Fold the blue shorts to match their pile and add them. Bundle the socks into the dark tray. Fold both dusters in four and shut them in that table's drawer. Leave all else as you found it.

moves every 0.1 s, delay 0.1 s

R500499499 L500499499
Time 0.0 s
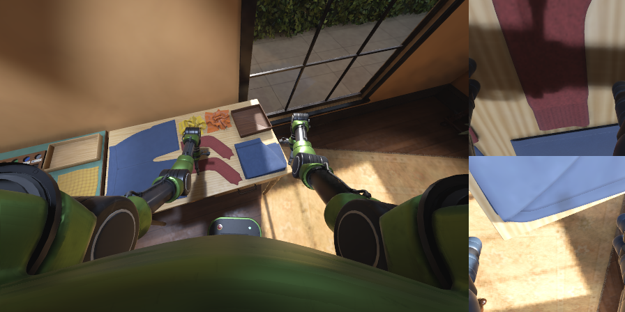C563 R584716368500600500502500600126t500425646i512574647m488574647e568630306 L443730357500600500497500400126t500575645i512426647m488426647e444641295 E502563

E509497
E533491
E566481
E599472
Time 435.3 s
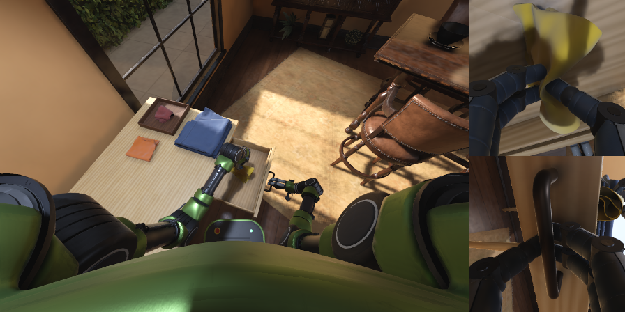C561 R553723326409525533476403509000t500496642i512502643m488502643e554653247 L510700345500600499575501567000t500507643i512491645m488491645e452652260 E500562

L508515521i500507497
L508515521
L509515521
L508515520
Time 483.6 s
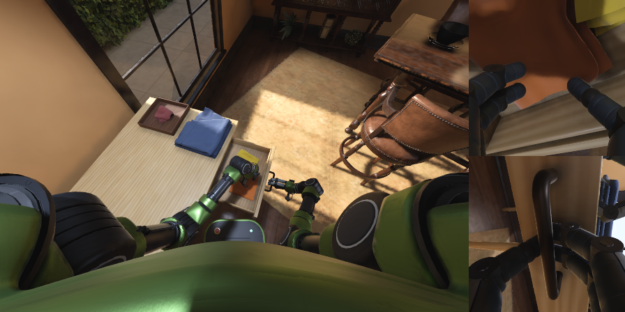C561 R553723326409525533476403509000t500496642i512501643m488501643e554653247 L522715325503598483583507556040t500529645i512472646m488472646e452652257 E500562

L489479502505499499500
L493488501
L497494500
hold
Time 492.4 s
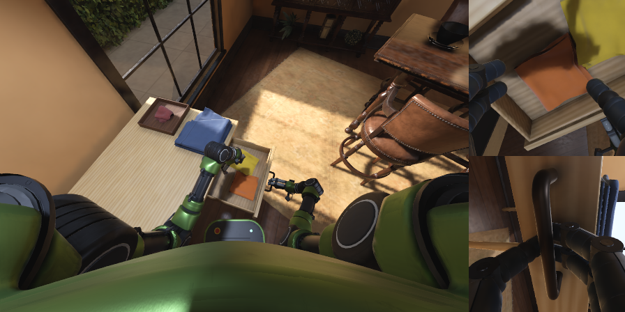C561 R553723326409525533476403509000t500496642i512501643m488501643e554653247 L496683335500600503585499553079t500549645i512453647m488453647e446653250 E500562

L463467491504508501500t500504500i500496500m500496500
L461470491504508501500
L460473491504508501500t500504500i500496500m500496500
L459475490504508501500
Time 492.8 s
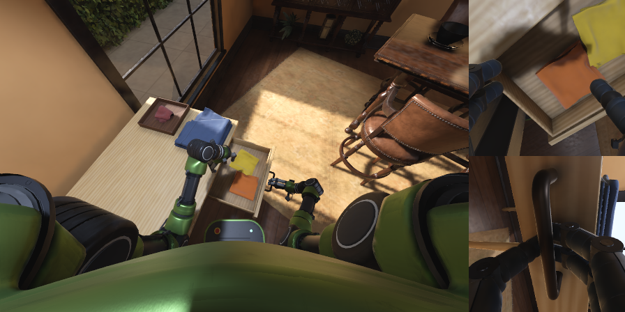C561 R553723326409525533476403509000t500496642i512501643m488501643e554653247 L484672333500600508589496545087t500552645i512449647m488449647e444653246 E500562

L458477490503509502500t500504500i500496500m500496500
L456479490503509502500
L454480490504509502500t500504500i500496500m500496500
L452482489504508501500
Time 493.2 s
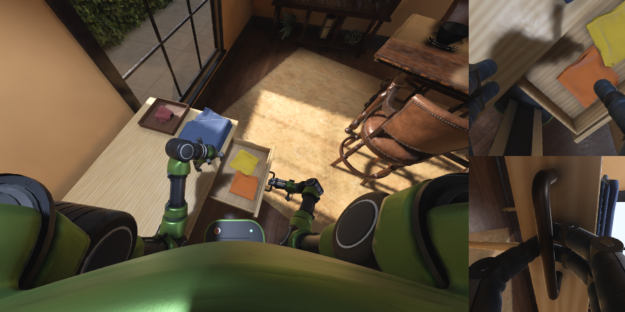C561 R553723326409525533476403509000t500496642i512501643m488501643e554653247 L469664330500599512593495535094t500556646i512445647m488445647e444653243 E500562

L452485488504508501500i500497500m500497500
L458489490503507502500
L467492492502505502500t500501500
L480496495501503501500
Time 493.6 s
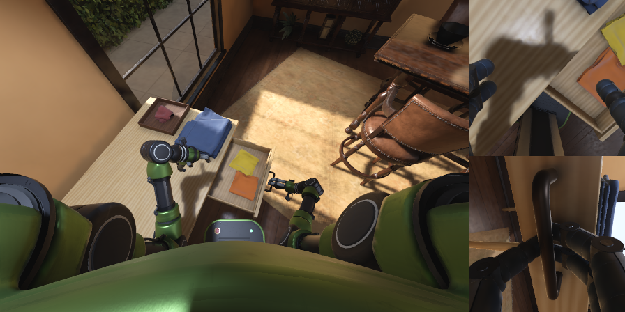C561 R553723326409525533476403509000t500496642i512501643m488501643e554653247 L454659326501599517596495526099t500558646i512442647m488442647e445653241 E500562

hold
hold
L499499499
hold
hold
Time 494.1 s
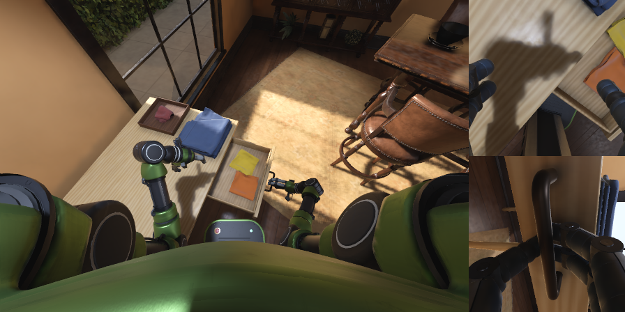C561 R553723326409525533476403509000t500496642i512501643m488501643e554653247 L450658326501598518597495524100t500559646i512442647m488442647e446653241 E500562

R494498501
R486498504
R476499507t500516491
R468500510 L500500499
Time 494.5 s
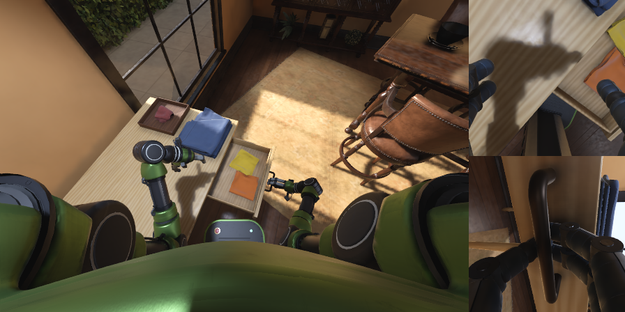C561 R551723327409525533476403509000t500497642i512501643m488501643e554653246 L450658326500598518597495525100t500559646i512442647m488442647e445653241 E500562

R462500512
R459500513
R459499513
R459499513
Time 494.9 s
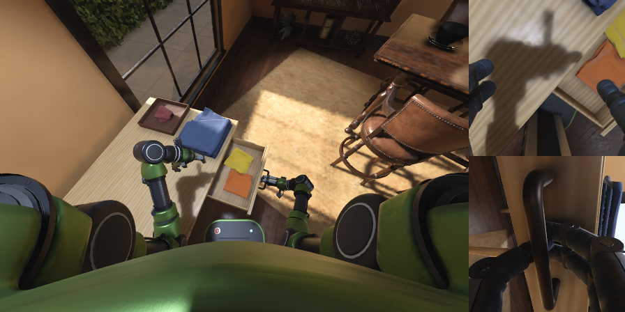C561 R540723331409526533476403509000t500498642i512502643m488501643e553653245 L450658326500598518597495525100t500559646i512442647m488442647e445653242 E500562

R460499513
R460499513
R460499513
R460499513
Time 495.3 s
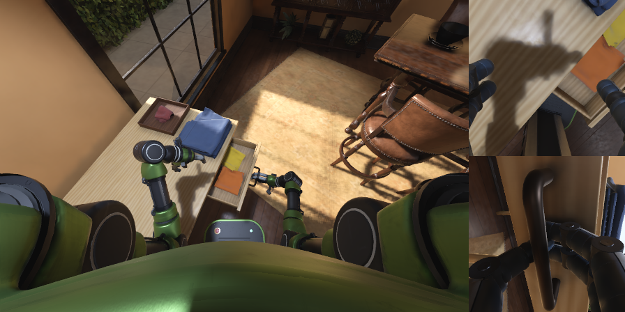C561 R526723336409526533476403509000t500498642i512502643m488501643e554653244 L450658326500598518597495525100t500559646i512442647m488442647e445653242 E500562

R460499513
R460499513
R461499513
R461499513
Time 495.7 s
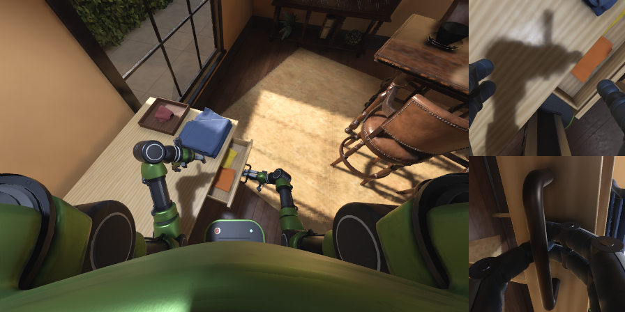C561 R513723340409526533476403509000t500498642i512502643m488501643e555653246 L450658326500598518597495525100t500559646i512442647m488442647e445653242 E500562

R460499513
R461499513
R467499511
R473499509
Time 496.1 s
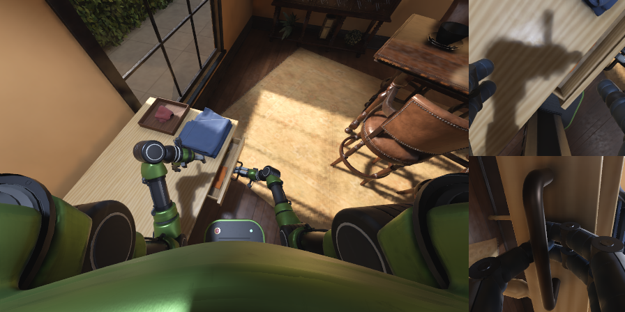C561 R500723345409525533476403509000t500498642i512502643m488501643e554653251 L450658326500598518597495525100t500559646i512442647m488442647e445653242 E500562

R479499507
R481499506
R484499505
R485499505
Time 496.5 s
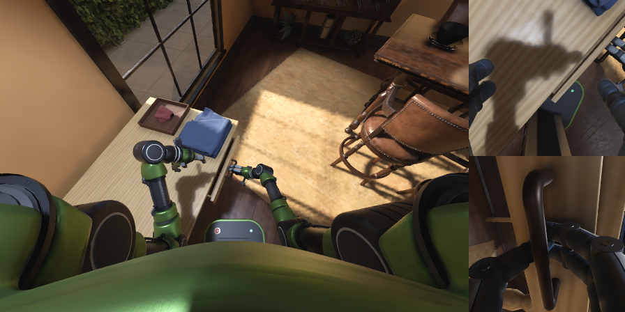C561 R492723348409525533476403509000t500498642i512502643m488501643e553653255 L450658326500598518597495525100t500559646i512442647m488442647e446653241 E500562

R486499505
R488499504
R492499503
hold
